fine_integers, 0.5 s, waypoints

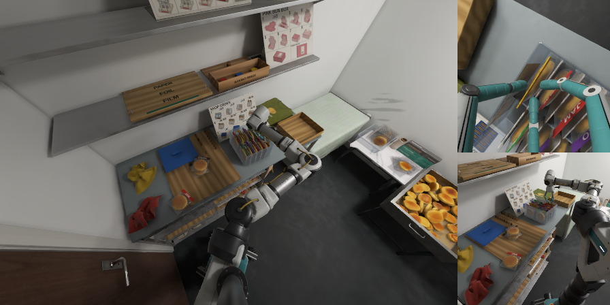R 31 -830 169, -20 -23 -95, 59 74 -31, 22, tips 0 -18 199, 15 9 200, -15 9 200. Base. Head -68 56. Camera 13 -79 1052, 21 -51 -84, -93 -37 0
3132,-83012,16881,-9928,-28230,4426,2240,0,-1770,19939,1526,901,19980,-1501,877,19962,0,0,0,-11903,9821

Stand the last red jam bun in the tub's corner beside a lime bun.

9054,-76174,19063,-14596,-26539,3491,8300,0,-4995,19948,4353,2555,19990,-4333,2549,19974,10,8,-1,-11881,9825
